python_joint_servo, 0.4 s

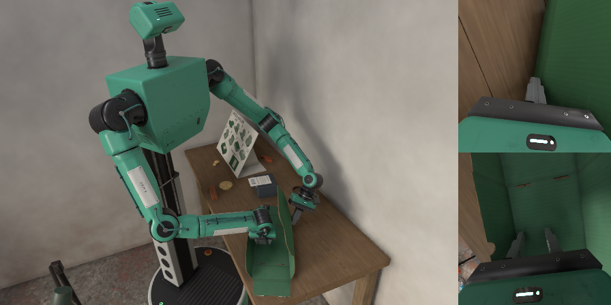R joints 22 5 -58 70 42 -71 -73, 423 69 17, -17 31 -93, 88 48 0, 44. L joints 30 36 -59 71 86 -64 -42, 501 206 56, -18 -53 -83, -78 -43 45, 0. Torso joints 875. Base. Camera 910 -731 1016, -54 68 -50, 81 57 -9
right.servo_j([0.380, 0.095, -1.019, 1.215, 0.737, -1.234, -1.277])
right.gripper.move(0.044)
left.servo_j([0.515, 0.627, -1.026, 1.238, 1.501, -1.125, -0.727])
left.gripper.move(0.000)
torso.move(0.875)
base.move(0.000, 0.000, 0.000)

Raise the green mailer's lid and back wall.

right.servo_j([0.378, 0.084, -1.022, 1.175, 0.731, -1.205, -1.291])
left.servo_j([0.457, 0.640, -1.037, 1.322, 1.473, -1.085, -0.669])
torso.move(0.874)
